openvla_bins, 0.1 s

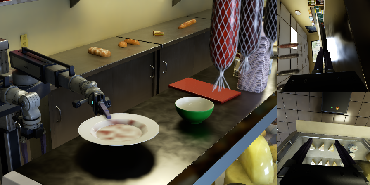R -412 256 1632, -1 93 36, 58 -29 76, 80. L -109 90 1466, 36 42 -83, -4 90 44, 3. Camera 1916, 1 -93 -36

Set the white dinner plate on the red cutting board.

128 128 128 128 128 128 255 131 122 141 128 123 126 0
